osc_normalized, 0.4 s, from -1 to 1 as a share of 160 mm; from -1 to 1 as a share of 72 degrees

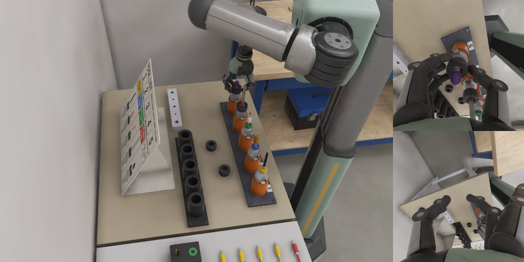R 416 -370 1134, 0 1 -100, -100 1 0, 30, tips 0 -24 145, 23 103 129, 0 23 147, -23 99 133. L 283 -120 1000, 7 -1 -100, -99 15 -7, 43, tips 0 28 144, 23 -22 145, 0 -33 147, -23 -22 145. Base. Camera 289 984 1951, 9 -66 -74, -99 -15 1

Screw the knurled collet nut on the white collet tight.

[0.000, 0.000, 0.000, 0.000, 0.000, 0.000, 0.53, 0.000, 0.000, 0.000, 0.000, 0.000, 0.000, 0.000, 0.000, 0.000, 0.000, 0.000, 0.000, 0.029, 0.002, 0.004, 0.008, 0.001, 0.396, 0.17, 0.000, 0.009, 0.004, 0.000, -0.020, 0.008, 0.000, 0.016, -0.006, 0.000, -0.019, 0.005, 0.000, 0.000, 0.000]
